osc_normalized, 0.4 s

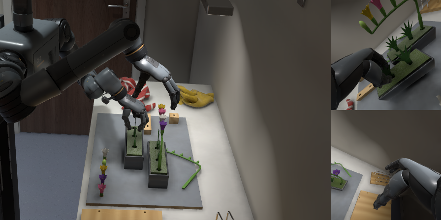R 560 -231 441, 0 0 -100, 100 0 0, 96, tips 17 -13 122, 29 106 123, 6 107 125, -18 107 121. L 439 108 121, 6 3 -100, -99 -15 -6, 23, tips 17 -27 124, 25 -66 124, 6 -67 125, -13 -40 67. Base. Camera 752 -1475 1092, -11 87 -48, 98 18 9

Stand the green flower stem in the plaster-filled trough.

[0.000, 0.000, 0.000, 0.000, 0.000, 0.000, -1.00, 0.000, 0.000, 0.000, 0.000, 0.000, 0.000, 0.000, 0.000, 0.000, 0.000, 0.000, 0.000, -0.002, 0.004, 0.173, 0.000, 0.000, 0.000, 0.53, 0.000, 0.000, 0.000, 0.000, 0.000, 0.000, 0.000, 0.000, 0.000, 0.000, 0.000, 0.000, 0.000, 0.000, 0.000]
